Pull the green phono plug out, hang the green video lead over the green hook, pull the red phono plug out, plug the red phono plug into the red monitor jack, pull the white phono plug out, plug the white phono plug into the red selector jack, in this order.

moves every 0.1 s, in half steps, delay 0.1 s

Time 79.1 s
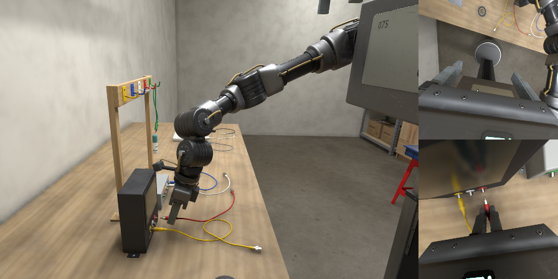C518 R473613411469595501502500600009e529524457 L557478383500600500497500600110e579401318

hold
hold
R500500502
hold
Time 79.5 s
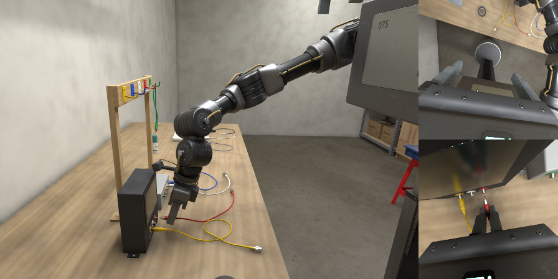C518 R472612411469595501502500600009e529524457 L557478382500600500497500600110e579401318

hold
hold
R492502500
R485502500
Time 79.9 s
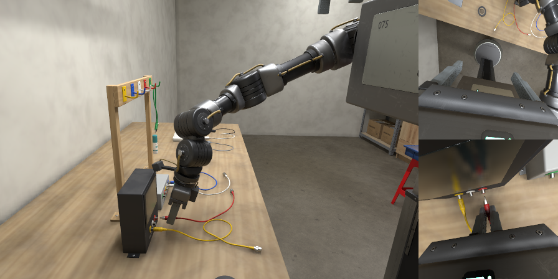C518 R472612411469595501502500600009e529524457 L557478383500600500497500600110e579401318

R479502499
R479500499
R479500499
R479500499
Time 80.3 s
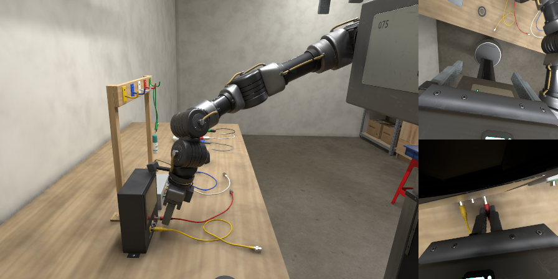C518 R469613411469595501502500600009e529524454 L557478382500600500497500600110e579401318

R475502500499500502500
R471502501499500504500
R471502501
R479502499
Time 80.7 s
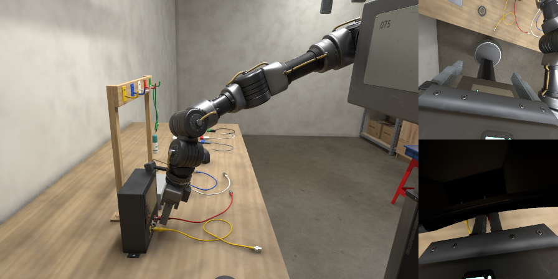C518 R467613411469595500501500600009e529523450 L558478383500600500497500600110e579401318

R492502500
R502500500498502500500
R504500499
Re496494501
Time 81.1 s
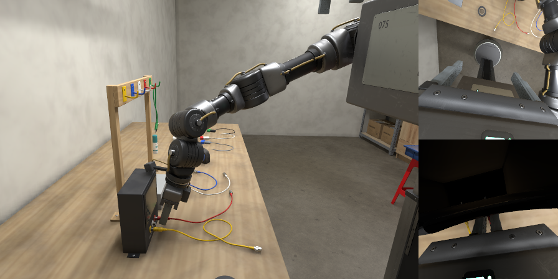C518 R467613411469595500502500600009e529523451 L557478383500600500497500600110e579401318

R502500500
hold
hold
R504500499500500500510
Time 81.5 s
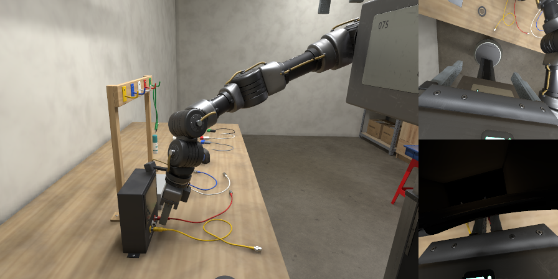C518 R467613411469595500502501600009e529523451 L557478382500600500497500600110e579401318

R504500499500498500504
R508490498
R512474499
R519460510
